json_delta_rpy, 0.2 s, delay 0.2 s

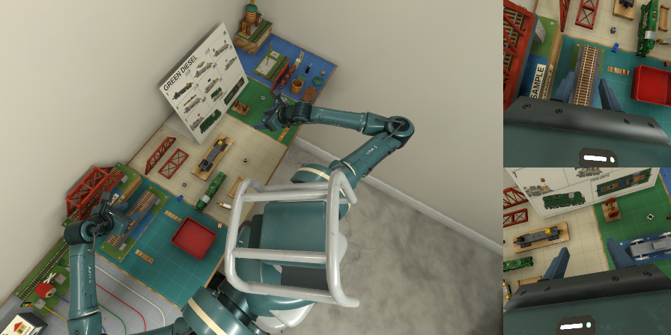R 386 -410 149, 64 8 -76, 13 -99 1, 70. L 498 159 106, 10 -60 -80, -99 -16 -1, 46. Base. Camera 93 166 1057, 19 -39 -90, -77 -63 11

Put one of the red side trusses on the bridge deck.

{"left": {"position": {"x": -0.1, "y": 0.0, "z": 0.7}}}
